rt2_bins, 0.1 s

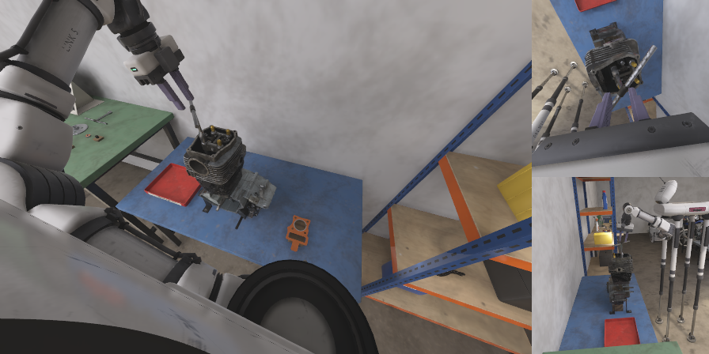R 582 388 572, 17 -20 -96, 98 -1 18, 30. Base. Head 21 50. Camera 241 28 795, 60 23 -77, 36 -93 0

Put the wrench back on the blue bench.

0 123 133 126 98 123 157 185 128 128 128 128 128
